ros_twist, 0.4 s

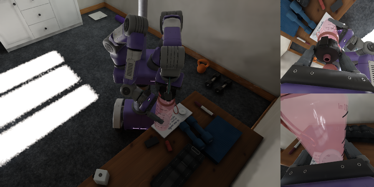R 483 141 977, 43 85 -31, 89 -45 0, 87. L 479 134 1151, -25 7 -96, -28 -96 0, 72. Camera 960 47 1691, -65 -4 -76, -6 100 0

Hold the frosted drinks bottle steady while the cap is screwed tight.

right_twist: {linear: {x: 0.000, y: 0.000, z: 0.000}, angular: {x: 0.00, y: 0.00, z: 0.00}}
right_gripper: {position: 0.077}
left_twist: {linear: {x: 0.000, y: 0.000, z: -0.021}, angular: {x: 0.00, y: 0.00, z: 0.00}}
left_gripper: {position: 0.062}
